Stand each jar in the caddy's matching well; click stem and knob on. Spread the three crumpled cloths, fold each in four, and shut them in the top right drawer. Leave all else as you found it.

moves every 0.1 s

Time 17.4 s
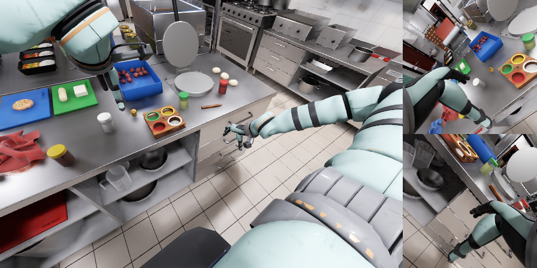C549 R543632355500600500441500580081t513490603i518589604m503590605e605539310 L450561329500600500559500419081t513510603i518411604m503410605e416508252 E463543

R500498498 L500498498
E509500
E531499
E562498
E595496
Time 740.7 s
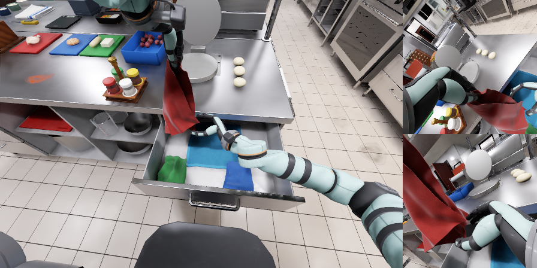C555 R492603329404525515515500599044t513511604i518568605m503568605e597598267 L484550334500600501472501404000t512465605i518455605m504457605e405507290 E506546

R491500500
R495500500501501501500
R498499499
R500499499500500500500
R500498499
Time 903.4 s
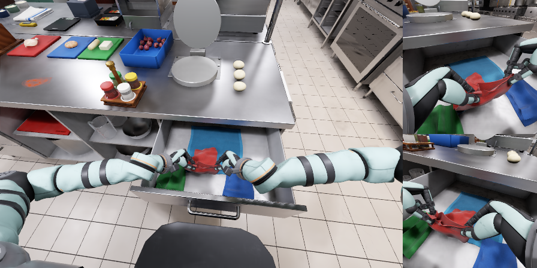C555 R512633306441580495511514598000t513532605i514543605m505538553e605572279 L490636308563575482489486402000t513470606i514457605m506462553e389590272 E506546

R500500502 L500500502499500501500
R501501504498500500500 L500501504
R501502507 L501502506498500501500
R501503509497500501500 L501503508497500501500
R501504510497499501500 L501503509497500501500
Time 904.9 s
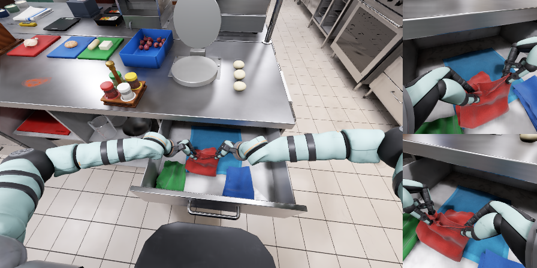C555 R513642321440578483510529595000t513532605i514543605m505538553e599567285 L491644322559575470490470405000t513470606i514457605m506462553e396586284 E506546

R501506509497500500500 L501505508498501501500
R501506509497500500500 L500505508498500501500
R501507509498500500500 L501505508498500501500
R501506509498500500500 L501506507498500502500
R501507508498500500500 L501506507498500501500
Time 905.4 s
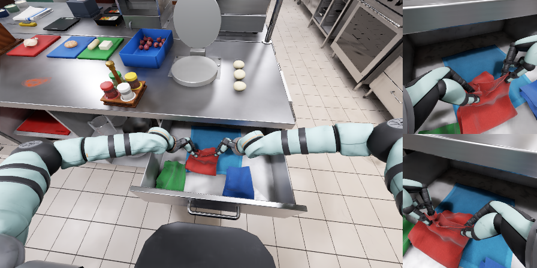C555 R513646326440577478510534594000t513532605i514543605m505538553e595566288 L491648327557575466490466407000t513470606i514457605m506462553e400584288 E506546

R501507507498500500500 L501506507498500501500
R501507508 L501506507
R501508508499501500500 L500506507499500501500
R500508507 L500506506
R501507507499500500500 L501507506
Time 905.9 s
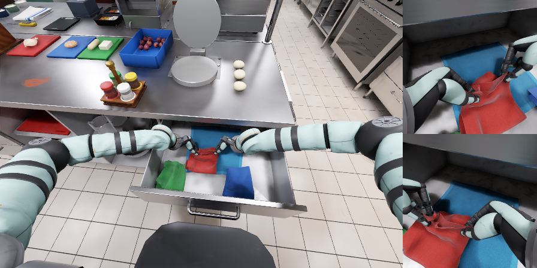C555 R513651331439576477510536593000t513532605i514543605m505538553e591567290 L492652330557574464490463408000t513470606i514457605m506462553e403584291 E506546

R501508506 L501507506500500500500
R501508506 L501507505
R501507505 L501506504
R501506504 L500505504500500501500
R501504503 L501503503
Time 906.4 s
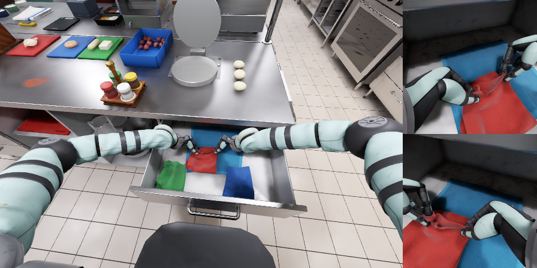C555 R514656334439576476510537592000t513532605i514543605m505538553e587568291 L492657334556574464490463408000t513470606i514457605m506462553e407586292 E506546

R501502501 L501501501500500500500
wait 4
L500499499
hold
hold
hold
Rt501510497i502491497m500500501 Lt501487495i501510496m500500501
R500498500t500501498i500501499m500499504 L500498500t501497498i500499500m500501504
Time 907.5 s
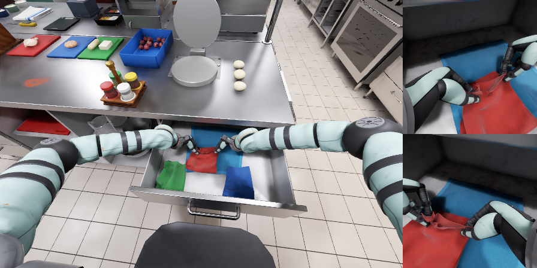C555 R514657335440576476510537592000t513532605i514543605m505538553e586568291 L492657334556574464490463408000t513470606i514457605m506462553e407586292 E506546

R500498501t500490499i499512500m500499508 L500498501t500507498i499487500m500500506
R501498501t500487500i498516500 L500498502t500510499i498483500m500501508
R501498502t500487500i498515500m500501504 L500498502t500511499i499483499
R501497503t500493500i499508500m500500502 L500498503t500507500i499491500m500500502
R501497503 L500498503m500500502
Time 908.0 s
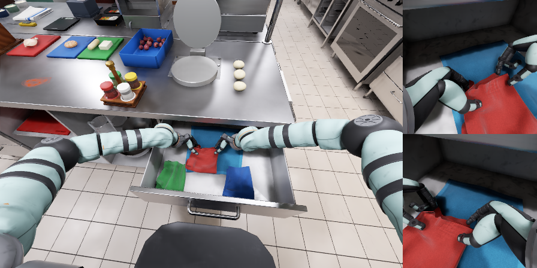C555 R514657336440576476510537592016t513520605i513558605m505537560e585567292 L492657336556574464490463408014t513480604i513442605m506463561e408586292 E506546

R501498502499500500500 L500498503
R500498502m500500501 L500498502
R500497502 L501498502500501499500
R500498500m500500501 L501498501
L500498500500500500500
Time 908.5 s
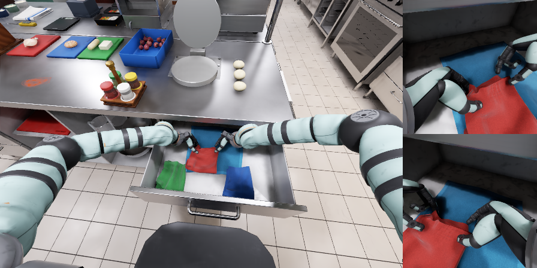C555 R514656338439576475510538592018t513518604i513560605m505537562e583565294 L492657338557574463489463408017t513482604i512440606m506463563e409585293 E506546

hold
hold
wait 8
R501497499 L500498500
R501496499 L500497501
R501494499 L500496503
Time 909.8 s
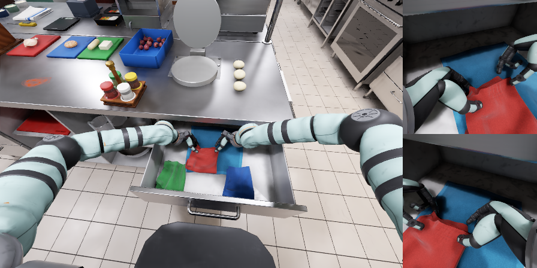C555 R515655338440576475510538592018t513518604i513560605m505537562e583565294 L492656338557574463489462408017t513482604i512440606m506463563e409585293 E506546

R501493500501501500500 L499495503
R501491499e500493501 L499492502
R501489498e500491502 L499490501
R501489496 L498490499
R501490495 L498491497
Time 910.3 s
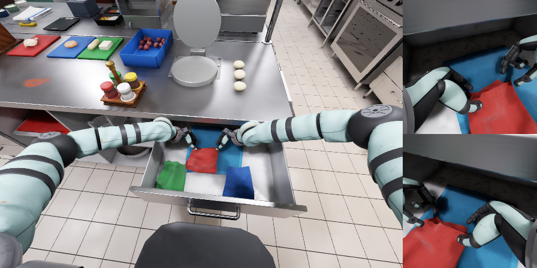C555 R515651338439576477511537592018t513518604i513560605m505537562e585562294 L491653340557574463489463408017t513482604i512440606m506463563e408583294 E506546

R501490494 L499490496
R502491494 L499490495
R501491494 L499490496
R501492495 L499492497
R501494497 L500494497
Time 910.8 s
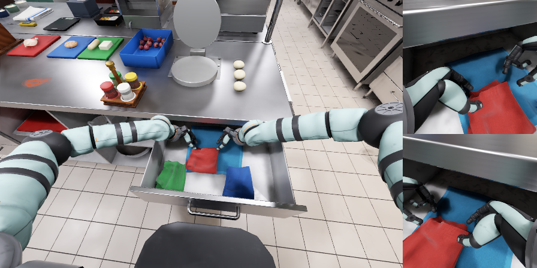C555 R516647336439576477511537592018t513518604i513560605m505537562e588560293 L490649338557574463489463408017t513482604i512440606m506463563e405581294 E506546

R500496497 L500496498
L500497498
hold
hold
R501496496501500500500 L500496497501500501500
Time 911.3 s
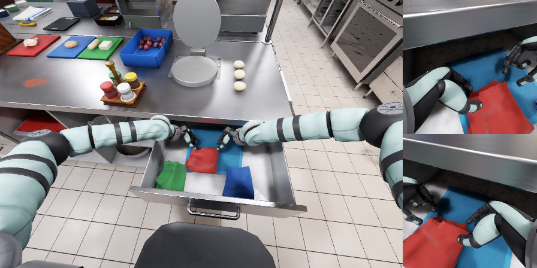C555 R516646336439576477511537592018t513518604i513560605m505537562e589559292 L490648338556574463489463408017t513482604i512440606m506463563e405580294 E506546

R501492493502499499500 L499493495502500501500
R501486489504499499500 L499488491504500500500
R502481484506499498500 L498484487506500500500
R504476480508499498500 L496480484507501501500
R506474478509497497500 L496477483507501502500
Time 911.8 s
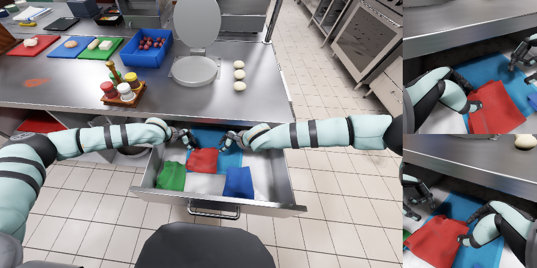C555 R518637329443580484510526596018t513518604i513560605m505537562e598559288 L489641332555578471489472405017t513482604i512440606m506463563e399579291 E506546

R508474479510495497500 L495476484507501501500
R509475479509493496500e517487490 L494476485506502501500
R511477481507492495500e515482491 L493475487506502501500e487485496
R513480483506491495500e514481490 L491475489505502502500e487483497
R513481484506490496500e513481490 L489475491504503502500e488482496
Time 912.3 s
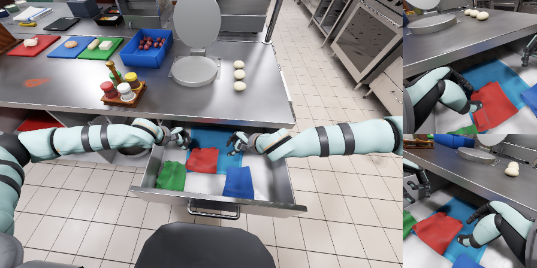C555 R524626319452587490498511599018t513518604i513560605m505537562e608552281 L484628326552583478487483402017t513482604i512440606m506463563e391573287 E506546

R513482484506490495500 L489476492504504502500
R513481484507490495500 L489475493504503502500
R513481484506490495500 L489475493503503502500
R514481484506490495500 L488475493503503502500
R514482484506490495500 L488475493503503502500
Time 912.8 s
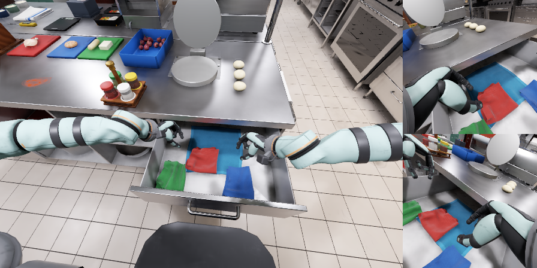C555 R532616311462592493480499598018t513518604i513560605m505537562e616542273 L478615323547586482482489402017t513482604i512440606m506463563e384562284 E506546

R513482484506490495500 L489475493504503502500
R513481484506490495500 L489475493504503502500
R513481484506490495500 L488475493503504502500
R513483485506491495500 L489476493503504502500
R511485488505492496500 L491480494503502501500
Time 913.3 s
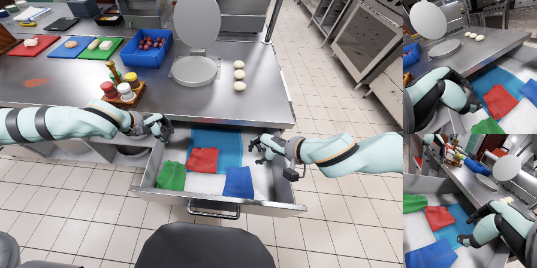C555 R539607303472596498462491592018t513518604i513560605m505537562e622533262 L471602319543589485476495403017t513482604i512440606m506463563e378550278 E506546

R506488490504494497500e499480492 L493484496503502501500
R502491492503494498500e483459507 L494486496502502501500
R506491493503495497500e469440512 L493486496502502501500
R509492494502497497500e470446508 L491484496502502501500
R506494496500498498500e481471504 L492484495502502501500
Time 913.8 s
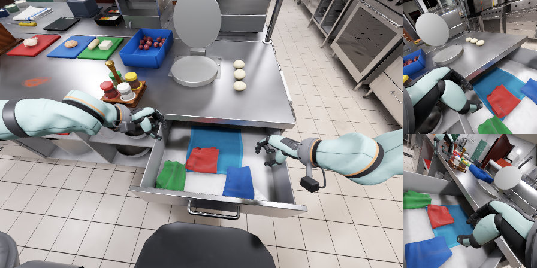C555 R543602300475597501454487588018t513518604i513560605m505537562e614512262 L467594318541590487473499404017t513482604i512440606m506463563e376543273 E506546

Re492490503 L497490496
L500496498
hold
hold
hold
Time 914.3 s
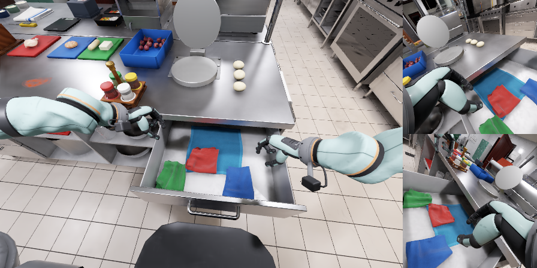C555 R543603300476597500453488587018t513518604i513560605m505537562e612509263 L467593317541590487472499404017t513482604i512440606m506463563e374541272 E506546

hold
hold
hold
R500500500500501500500t500501500i500498500 L500500500t500498500i500501500
R499502501499502501500t500503500i500497500 L501502500500499500500
R497504503498503502500t501507499i501493499m500500498e501509506 L503505501499499499500t500499500
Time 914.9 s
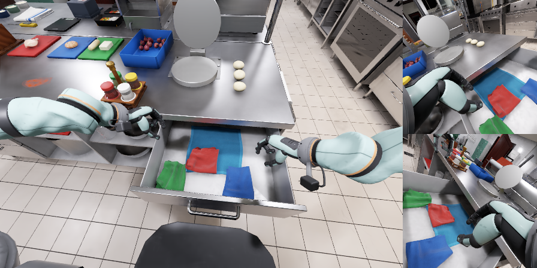C555 R542603300476597500454489588016t513519604i513559605m505537562e612510264 L467594318541590488473499404016t513480604i512441606m506463563e375541272 E506546

R495505505497505502500t500502500i500498500m500499500e500511509 L505508501498499499500
R494508508496506503500i500501500m500500501e499514512 L506511502497498499500
R493510509495507504500m500500501e499517513 L507514503497497498500
R492512511494509505500e498519515 L508516504497497498500
R491513511494510505500e496522516 L508517504496497498500
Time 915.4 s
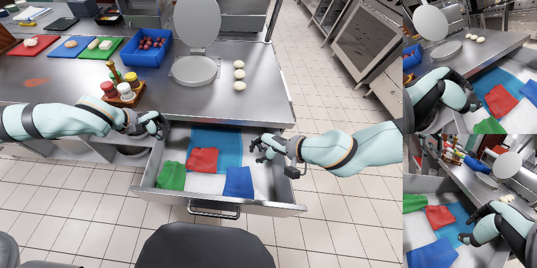C555 R539609305469595495466494594013t513522604i513558605m505537562e611518270 L470601319544588485477495403015t513480604i513441606m506463563e377548277 E506546

R491514511494510505500e495522516 L508518504496496498500
R490514512494510505500e496522515 L509518503496496498500
R490513512493510505500 L509518503496497498500
R491514512493510505500 L509519504497497498500
R491513512494510505500 L509517504497496498500
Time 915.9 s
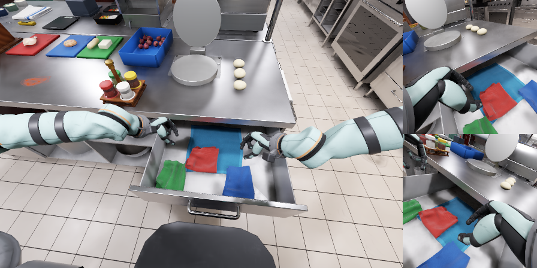C555 R533615310460591489483504598013t513521604i513558605m505537562e608527278 L475610321548586481482488402015t513480604i513441606m506463563e381557281 E506546

R491514511494510505500 L509518504496496498500e510514508
R491513511494510505500e496521509 L509518504496497498500
R491513511494510505500e498524507 L509518504496497498500
R491515511494510505500 L509518505496497498500
R491515512493509505500 L508517506496498498500
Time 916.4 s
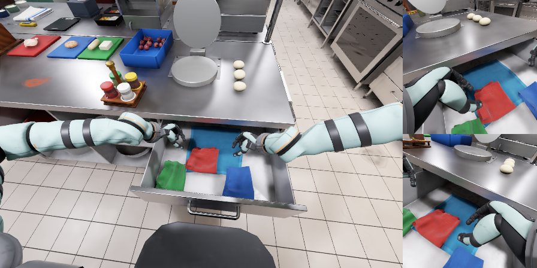C555 R527625318449585487503517599013t513521604i513558605m505537562e605539284 L480623325553582477488480403015t513480604i513441606m506463563e386566285 E506546

R491516513492508505500 L508518507496498499500
R492518514491507504500 L508518507495498499500
R493521515490504503500 L507517508495499499500
R494523515489502502500 L507516509495500499500
R495523515489501502500 L508516509494500499500
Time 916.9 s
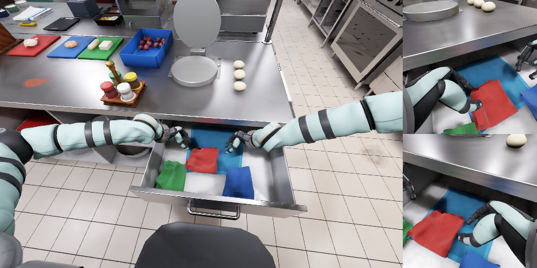C555 R523635325441578479510533594013t513521604i513558605m505537562e594544291 L484632329555578471489472405015t513480604i513441606m506463563e393572289 E506546

R495523516489501502500 L507517509495499500500
R496523515490501501500 L507517509496499500500
R496522514492501501500 L506517508497500500500
R497521512495500500500e456511510 L505516507498500500500
R497520509497500500500 L504515506
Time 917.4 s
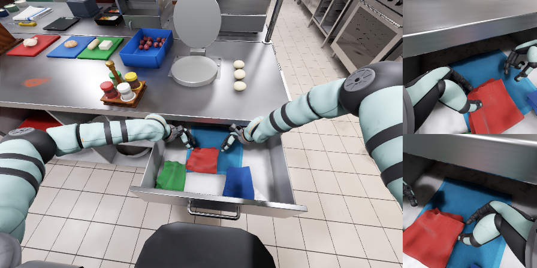C555 R521650334439571465510551585013t513521604i513558605m505537562e569544299 L488643334556575464489463408015t513480604i513441606m506463563e400577292 E506546

R498518505 L504512504499499500500
R499513502 L503508503
R500508500 L502505502
R501505500 L501503500501500500500
hold
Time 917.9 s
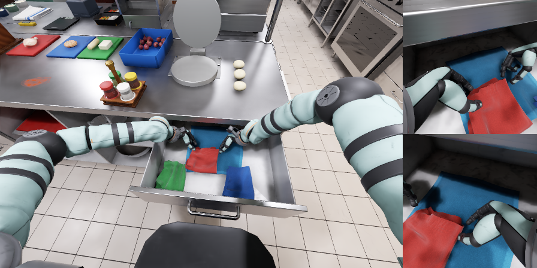C555 R520657336438570464510553585013t513521604i513558605m505537562e564551300 L489648336556574464490463408015t513480604i513441606m506463563e403580293 E506546

hold
L501498499
R500499498
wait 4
R501498499
L501498499
hold
hold
R500499498
R499499497
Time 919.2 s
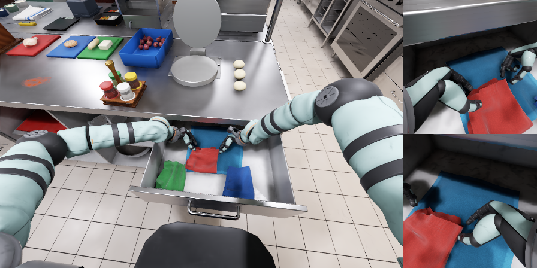C555 R520657336439570464510552585013t513521604i513558605m505537562e564551300 L490648336556574464490463408015t513480604i513441606m506463563e403580293 E506546

R496498495499500500500
R494498494
R494498495
R494498495
R496499496
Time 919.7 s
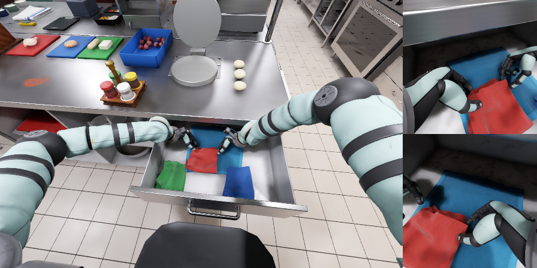C555 R517657334439570463510553584013t513521604i513558605m505537562e563551300 L490648336556574464490463408015t513480604i513441606m506463563e403580293 E506546

R497499497
hold
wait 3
Rt500504500i500497500
Rt500505500i500495500
R500498498t500505500
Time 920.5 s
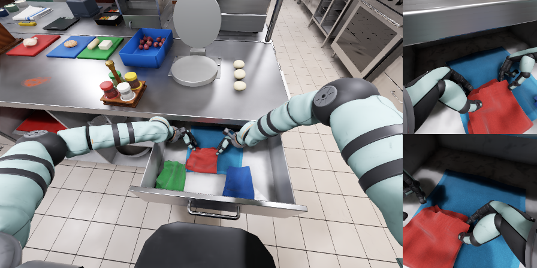C555 R516657334439570463510553584011t513523604i513557605m505537562e563551300 L490648336556574464490463408015t513480604i513441606m506463563e403580293 E506546

Rt500505500i500495500
Ri500495500
R501498499t499504500i500495500
Rt500504500i501494500
Rt500505500i501494500
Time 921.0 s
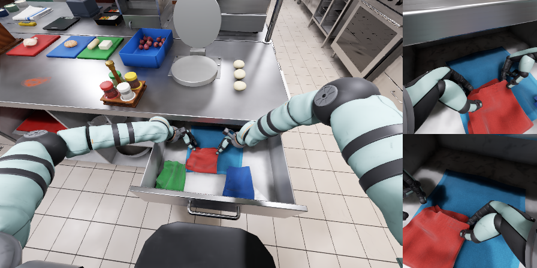C555 R516657334439570463510553584000t513530605i513548606m505537562e563551300 L490648336556574464490463408015t513480604i513441606m506463563e403580293 E506546

Rt500505500i501494500
Rt500505500i501494499
Rt500506500i501493498
Rt500507499i501493498
Rt500506498
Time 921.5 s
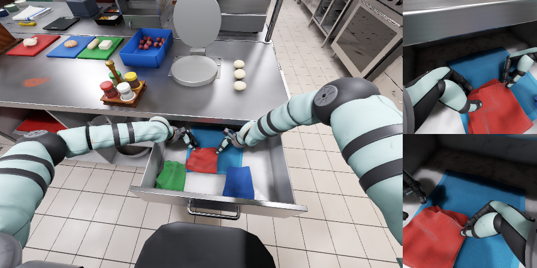C555 R516657334439570463510553584000t513532606i514545606m505537562e563551300 L490648336556574464490463408015t513480604i513441606m506463563e403580293 E506546

Rt501510496i502489496m500500499
Rt501514495i502486495m500500497
hold
Rm500500497
R500497498m500500497
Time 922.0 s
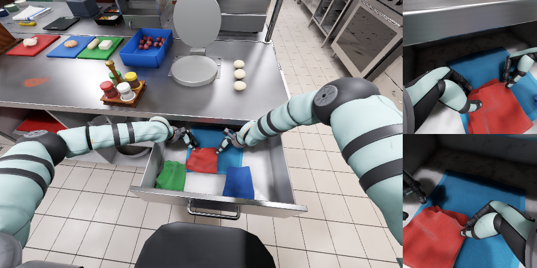C555 R516657334439570463510553584000t513532606i514543606m505537559e563551300 L490648336556574464490463408015t513480604i513441606m506463563e403580293 E506546

R500496497
R500496497m500500497
R499497498
R499497498500499500500m500500498
Rm500500498
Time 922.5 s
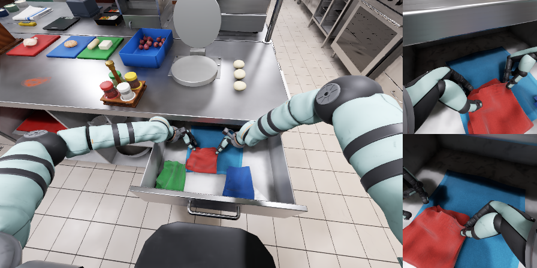C555 R515656333439570463510553584000t513532606i514543606m505537555e563550300 L490648336556574464490463408015t513480604i513441606m506463563e403580293 E506546

Rm500500498
Rm500501498
hold
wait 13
R500497498501500500500
R500496497
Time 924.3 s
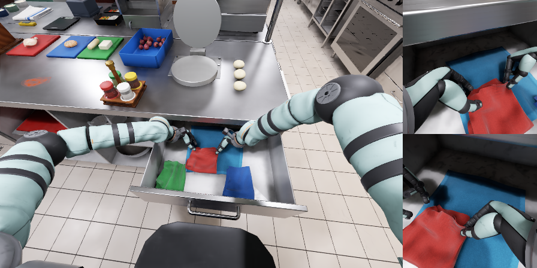C555 R515656333439570463510553584000t513532606i514543606m505538553e564550300 L490648336556574464490463408015t513480604i513441606m506463563e404580293 E506546

R500494496502501500500
R500492495503501500500
R500490493504500500500
R500489493505500500500
R499489493505500500500
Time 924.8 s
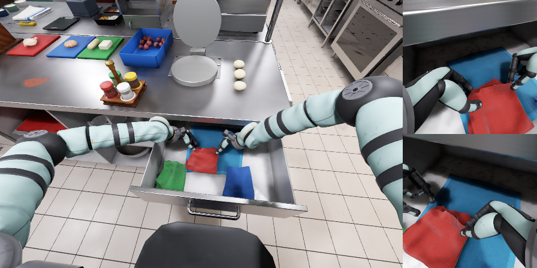C555 R515652331439573468511547588000t513532606i514543606m505538553e575550298 L490648336556574464490463408015t513480604i513441606m506463563e403580293 E506546

R499488494504500500500
R499488494504500500500
R499489494505500500500
R499489494504500500500
R500491495503500500500
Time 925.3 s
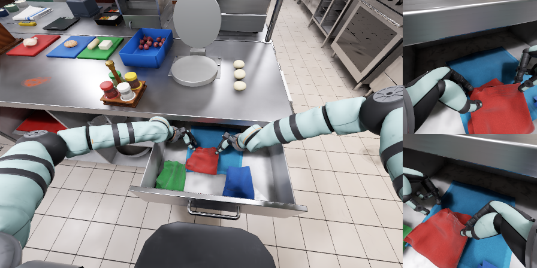C555 R514647329440575474511540591000t513532606i514543606m505538553e585552295 L490648336556574464490463408015t513480604i513441606m506463563e403580293 E506546

R500493496503500500500
R500495497
hold
hold
hold
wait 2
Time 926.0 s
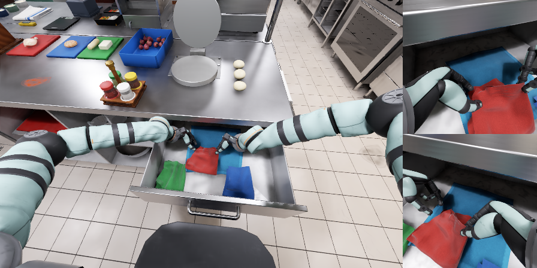C555 R514645328440576476511537592000t513532606i514543606m505538553e587553294 L490648336556574464490463408015t513480604i513441606m506463563e403580293 E506546

R500496498 L500496498t500505500i500495500
R500493495 L499493497t500507500i500494500
R500489492 L497489495
R500484489 L496485493
R499480487500499501500 L495481492
